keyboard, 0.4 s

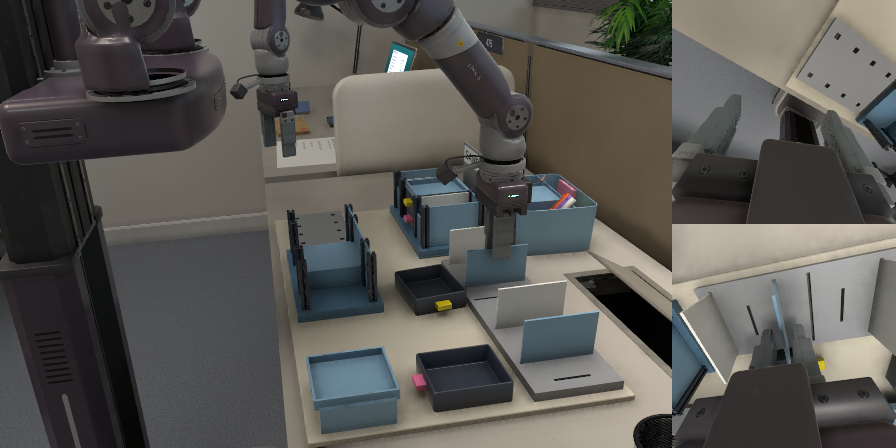R 241 441 923, 0 100 0, 15 0 -99, 22. L -144 358 1315, -1 100 -1, 48 -1 -88, 94. Base. Camera 534, -2 39 92, 100 5 0

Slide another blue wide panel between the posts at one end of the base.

R> a1 f5
